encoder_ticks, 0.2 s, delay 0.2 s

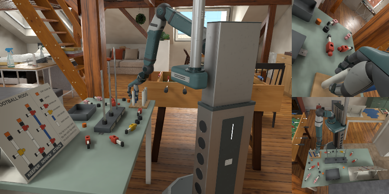R joints -34 51 117 -25 0, 474 301 76, 0 0 -100, 82 57 0, 25, tips 15 27 124, 21 67 125, 4 67 125. Torso joints 696. Base. Camera -910 760 504, 89 -36 -28, -37 -93 0
1657,2631,3375,1767,2046,25,15,27,124,21,67,125,4,67,125,696,0,0,2048

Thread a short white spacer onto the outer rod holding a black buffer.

1658,2636,3372,1763,2045,12,15,33,124,21,59,125,4,59,125,696,0,0,2048
